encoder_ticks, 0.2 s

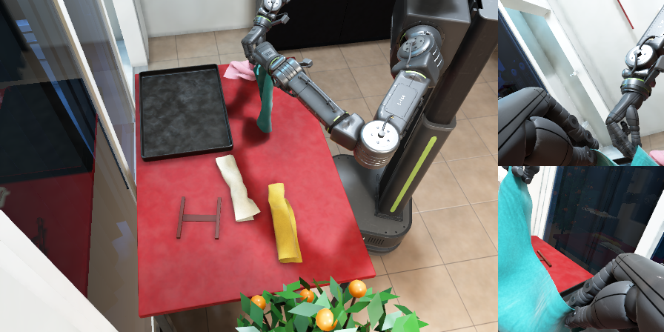R joints 96 22 -117 83 -23 17 147, 555 70 241, -20 47 -86, 65 72 25, 0, tips 13 34 106, 21 42 105, 7 41 106, -8 36 47, -18 35 43. L joints 52 75 -51 118 110 -28 -14, 501 183 352, 23 -54 -81, -65 53 -54, 0, tips 11 -31 105, 20 -38 104, 7 -40 106, -9 -36 47, -18 -35 43. Torso joints 759. Base. Camera 330 1171 1161, 13 -58 -81, -97 -23 1
3143,2298,712,2989,1783,2242,3720,0,13,34,106,21,42,105,7,41,106,-8,36,47,-18,35,43,2645,2898,1468,3394,3294,1731,1890,0,11,-31,105,20,-38,104,7,-40,106,-9,-36,47,-18,-35,43,759,0,0,2048

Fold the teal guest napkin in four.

3206,2307,651,3043,1779,2143,3757,0,14,53,100,18,34,103,5,33,102,-9,35,47,-18,35,43,2676,2915,1415,3432,3066,1772,2142,0,14,-49,99,18,-33,102,5,-32,102,-9,-36,47,-18,-35,43,759,0,0,2048
